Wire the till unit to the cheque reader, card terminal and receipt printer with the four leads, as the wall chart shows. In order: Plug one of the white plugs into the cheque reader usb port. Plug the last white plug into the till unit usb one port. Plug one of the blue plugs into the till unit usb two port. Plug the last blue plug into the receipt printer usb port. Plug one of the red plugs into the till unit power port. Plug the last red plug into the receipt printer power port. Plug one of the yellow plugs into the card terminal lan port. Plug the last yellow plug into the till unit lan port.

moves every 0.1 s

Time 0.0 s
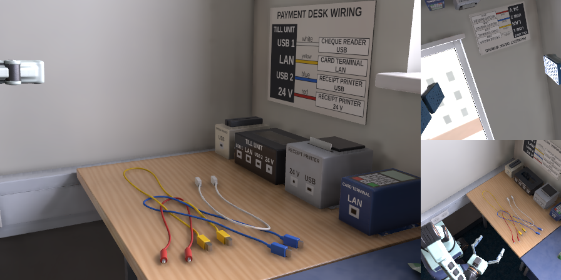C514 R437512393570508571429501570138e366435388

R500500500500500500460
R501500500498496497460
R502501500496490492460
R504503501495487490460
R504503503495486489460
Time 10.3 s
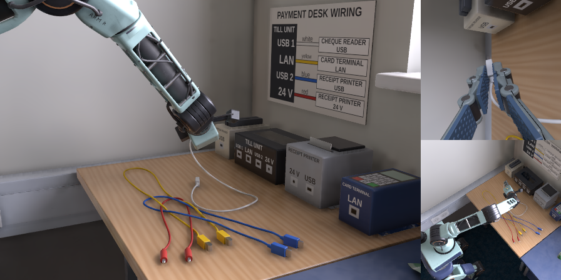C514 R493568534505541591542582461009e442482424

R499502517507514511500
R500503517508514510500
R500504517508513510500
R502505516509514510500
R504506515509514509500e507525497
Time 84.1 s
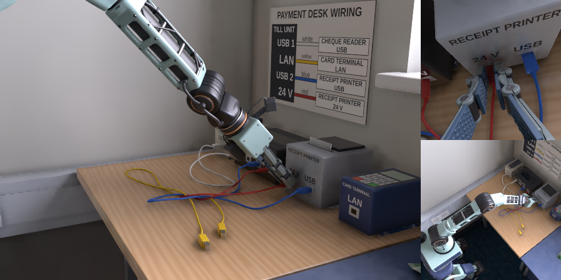C514 R540579488563572531543501410012e437473438

R509504504
R508504504
R508505504
R509506504
R509507504
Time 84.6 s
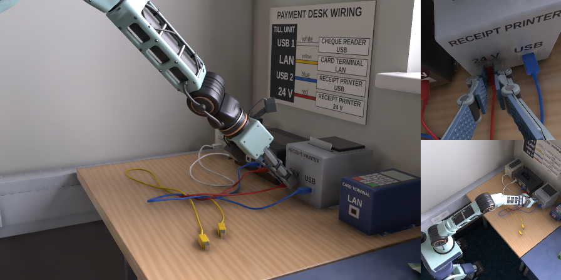C514 R541580488563571531543501410011e437474438

R510508504
R509509504
R509510504
hold
hold
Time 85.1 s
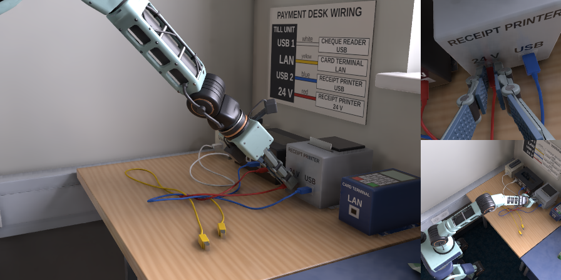C514 R541580488564571531543501410011e438474437

hold
hold
R506506503
R505504502
R506502503
R508499503
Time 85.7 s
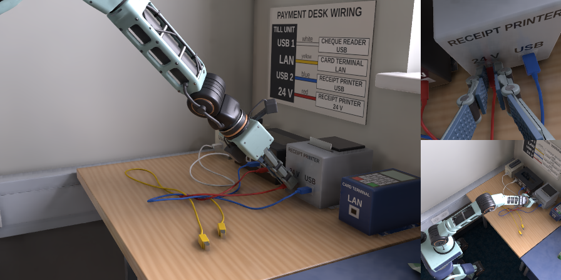C514 R541580488563571531543501410011e438474437

R508497504
R509495504
R509493504
R510490504
R511488505
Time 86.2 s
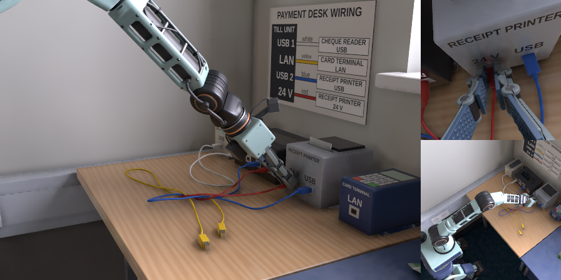C514 R541580488561573530543501410011e437473440

R511486505
R511484505
R512482505
hold
hold
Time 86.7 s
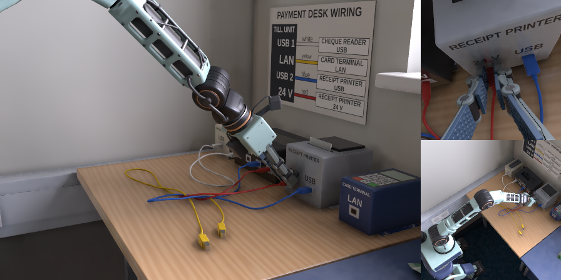C514 R541579488560574530543501410011e436472442

hold
hold
R510487504
R509490504
R511492505
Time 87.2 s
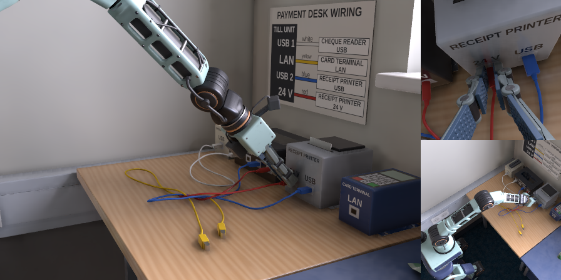C514 R541579488561573530543501410011e436472441

R513495506
R514497506
R514499506
R513502506
R513504506
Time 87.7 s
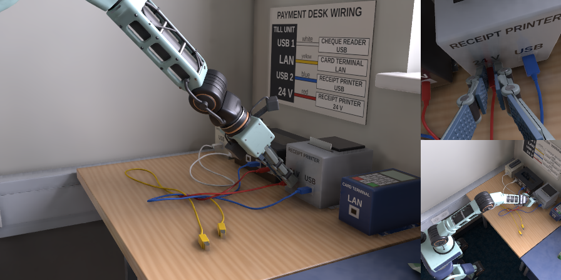C514 R541579488563572531543501410011e437473440

R513506506
R513509506
R513511506
R512513506
hold
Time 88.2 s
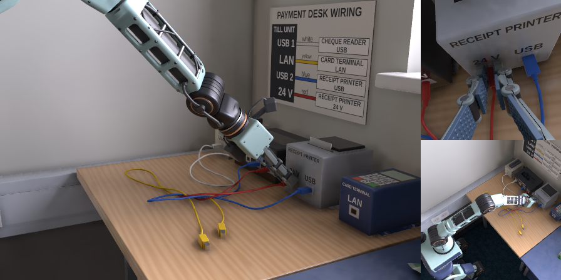C514 R541579488564570531543500410011e438474437

R512513506
hold
hold
R501503501
R500500500
R500500500
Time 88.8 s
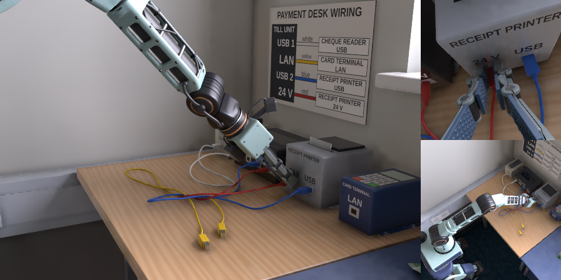C514 R541579488564571531543501410011e437473436

hold
hold
R500500500499500500510
R499499498499500500508
R495499497
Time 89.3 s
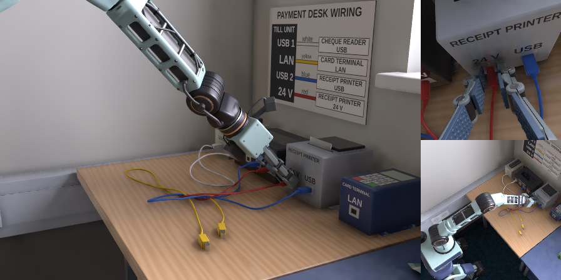C514 R541579488564571530543500410019e437473437

R492499495
R494500497
hold
hold
R500500501500500500481
hold
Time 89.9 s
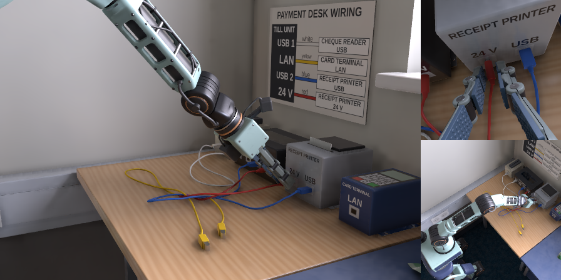C514 R538579486564571530543500410019e436471435

R500500500
hold
hold
hold
hold
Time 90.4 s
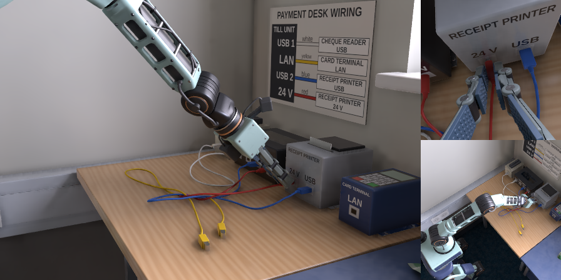C514 R538579486564571530543500410011e436471435

hold
hold
hold
R502499500502500501500
R504498501503500502500
R506498502499500500500
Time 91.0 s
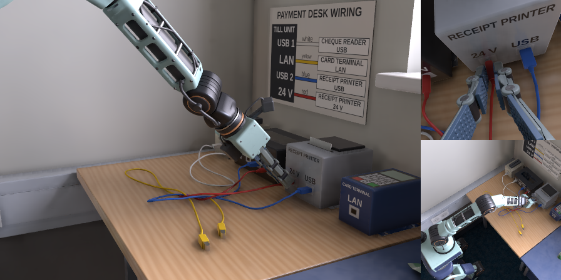C514 R538579486562572532543503410011e437472434

R507497504495500497500
R508498504499501497500
R510498504504501499500
R509498503502500499500
R508497502497500497500
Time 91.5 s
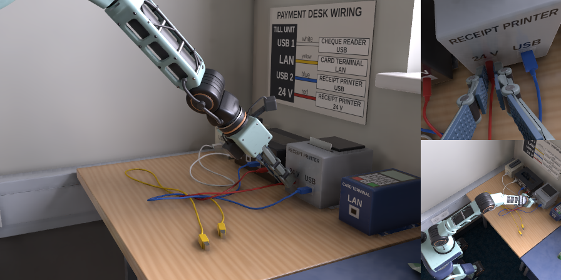C514 R539579487562572531543501410011e436472438

hold
R509498502501500498500
R509497502
R508497502502501498500
R503498500
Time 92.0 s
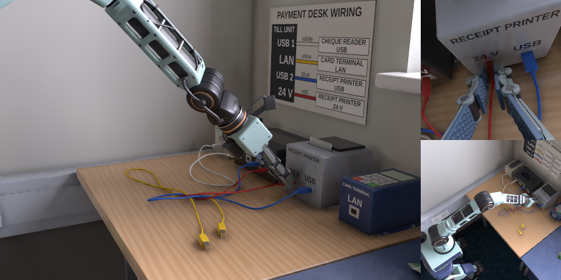C514 R539579487562572530543500410011e436472439

R498499498
R497499497
hold
hold
R499499500500500500500
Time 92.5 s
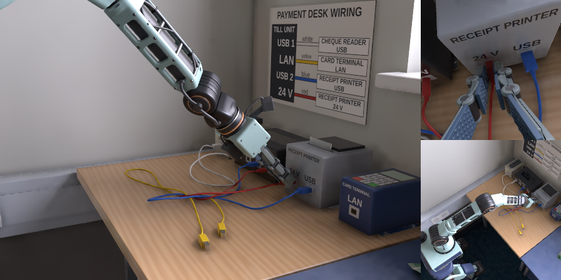C514 R539579487564571530543500410011e436471436

hold
hold
hold
R500499500
hold
hold
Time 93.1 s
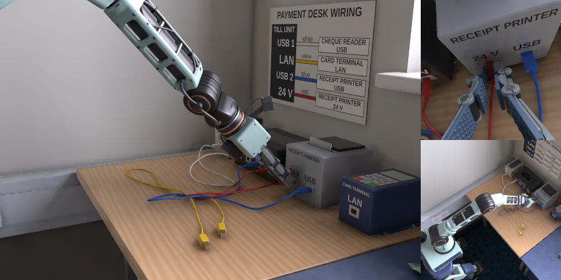C514 R539579487564571530543500410011e436472436

hold
R500500500500500500516
hold
hold
hold
hold
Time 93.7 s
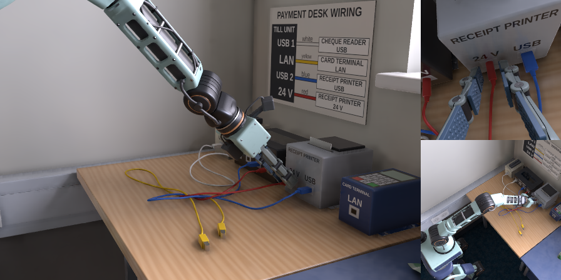C514 R539579487564571530543500410027e436472436

R495494498500505500500
R488485494500512499500
R485479493500517498500
R484481490499519499500
R485484490499520499500
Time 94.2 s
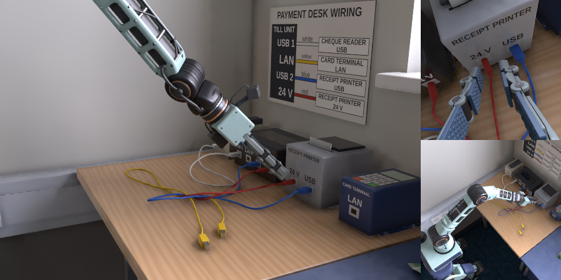C514 R534573485569570518526500403027e426463450

R485485489499520498500e462492558
R486487488499518498500e464501555
R489490488499515498500e469505547
R490492491499513498500e481501524
R488494489499515498500e492495503
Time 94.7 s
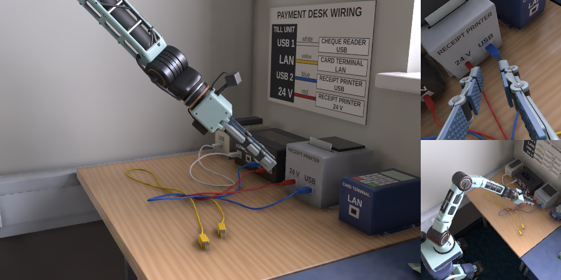C514 R527566479574568494492500400027e410461473

R485495485499518498500
R485495484499519498500
R485496484499519499500
R486496484499519499500
R485497483499519498500
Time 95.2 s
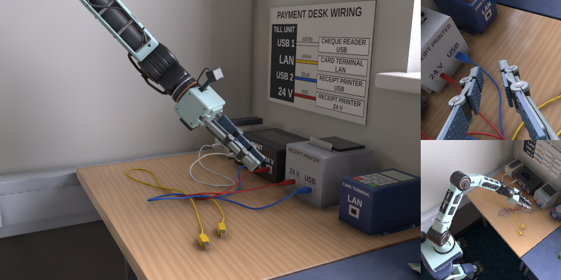C514 R519563471570566471462500408027e409459472

R485499483499519498500
R487499483499519498500
R488501483498519499500
R487502483498519499500
R488502484499519499500
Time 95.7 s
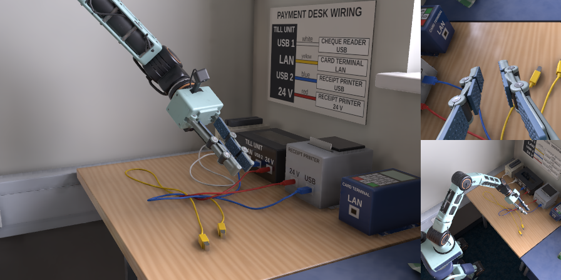C514 R511563461555563445429500429027e411463474

R489503484498519499500e508515507
R490505485498519499500
R490507487498519499500
R491508487498519499500
R493509488498519499500
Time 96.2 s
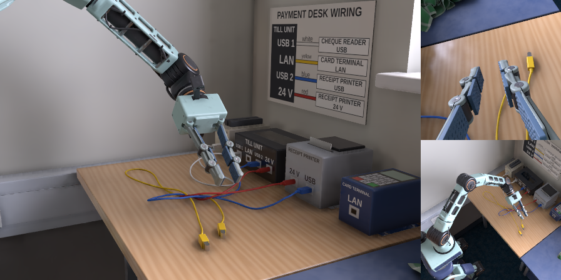C514 R505566453533560427409500459027e417472477

R495512490498519499500
R496514492498518500500
R497516494498518500500e525537492
R499518496498518499500e529542485
R500515497499514499500e522535488
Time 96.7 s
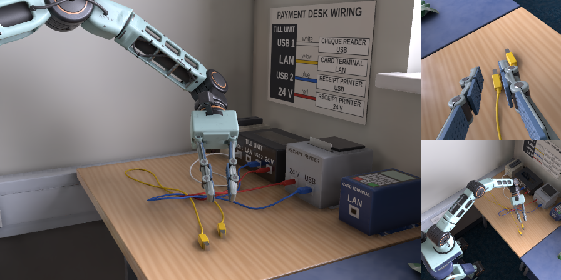C514 R503574449505557418400500493027e430491474

R501507498500506500500e510517494
R500501500500501500500
hold
hold
R500505499500496500500
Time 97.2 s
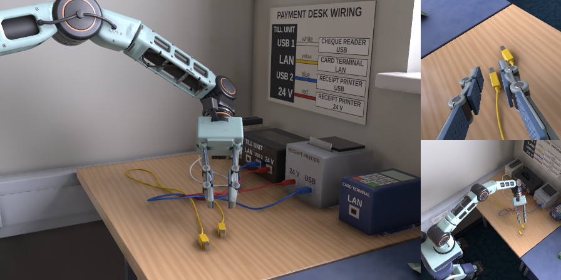C514 R503576449501557418400500499027e433496472

R500514497500491500500
R499519497500491500500
R499519499
R500517500
R500513500
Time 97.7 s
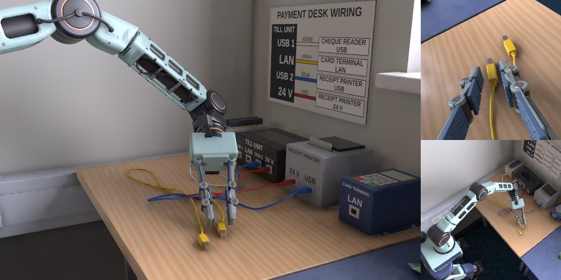C514 R503585448509557418401500489027e432496474

R500507500
R500503500
hold
R500500500501500500473
hold
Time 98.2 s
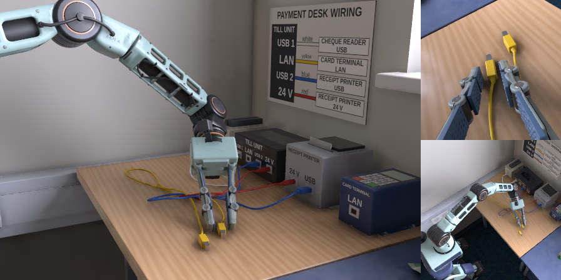C514 R503586448509557419401500489026e432497473

hold
hold
hold
hold
hold
hold
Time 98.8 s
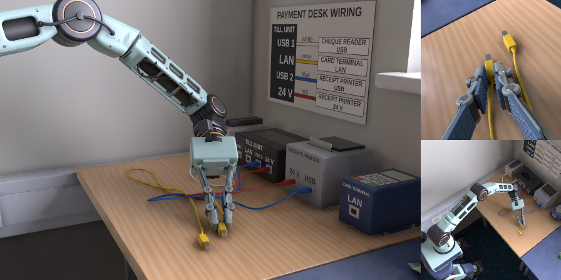C514 R503586448509558419401500489012e432497473

R500492501496494504500
R500484501492489508500
R501482501491487509500
R502484500490487509500
R503485501489488508500
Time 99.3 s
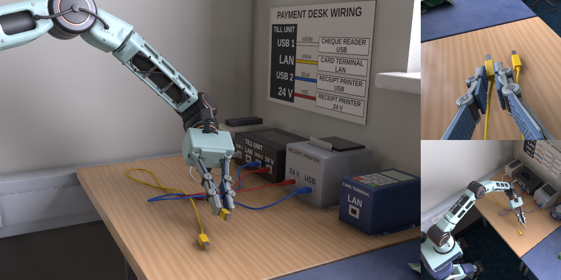C514 R504579448519547414406483470012e429493476

R504487501489488508500
R505489500489487508500e492499511
R507489500489487507500
R508491501488487507500
R508492500488488507500
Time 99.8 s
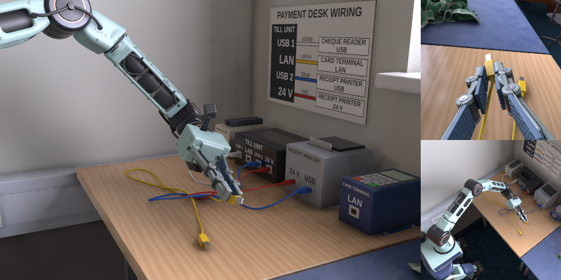C514 R507573448534532412419462455012e425493481

R509493501489488507500
R510494501489487507500
R512495500489487507500
R513495500489487507500
R513496501489487507500
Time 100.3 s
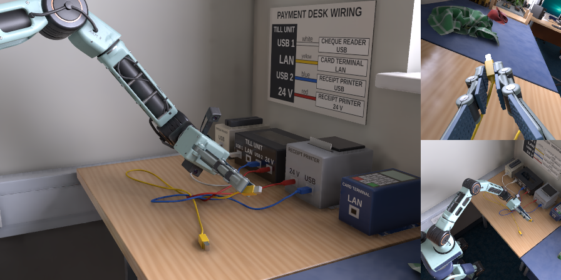C514 R513570449552519417437442448012e422493484

R514497501489487507500
R514498500489487507500
R514499501490487508500
R515499501490486508500
R516500501490487508500e496500504
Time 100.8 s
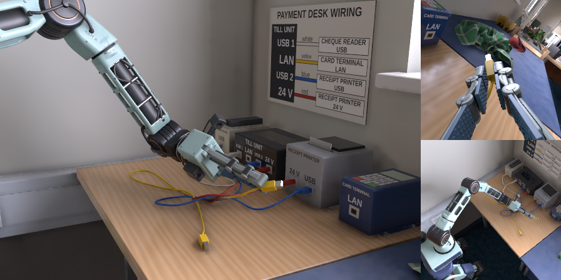C514 R521569449569512429460424449012e421492485

R516501501489487508500
R515501502489487508500
R514501501490488508500
R514502501490488508500
R515502502489487509500
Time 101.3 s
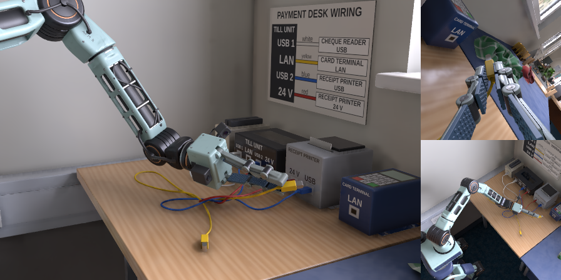C514 R530570450583510445484410460012e420493486

R514504502489487508500
R514504502489488507500
R514505502489488507500
R514505502488487507500
R513506503488487507500
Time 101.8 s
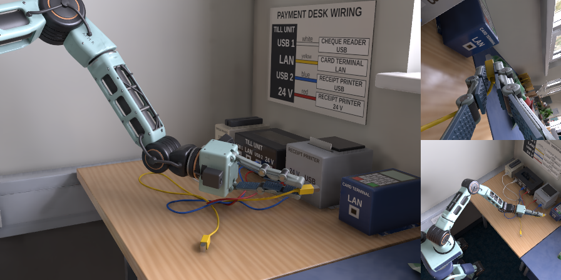C514 R538572451592512463504402480012e421494486

R513507504488487506500
R513508503489487506500
R513509503489487505500
R512508503489487504500
R507506503493492503500
